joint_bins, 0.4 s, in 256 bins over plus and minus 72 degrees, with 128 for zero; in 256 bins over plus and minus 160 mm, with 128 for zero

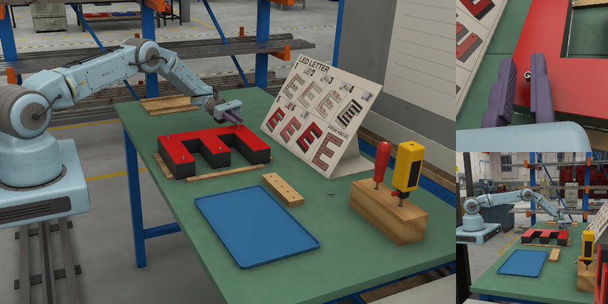R joints -31 76 -4 57 -105 110 -79, 692 149 82, 27 -94 -20, -96 -26 -5, 16. Torso joints 579. Base. Camera 124 -1131 622, 35 83 -42, 92 -39 1

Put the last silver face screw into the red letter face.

128 127 128 129 128 128 128 56 128 128 128 128
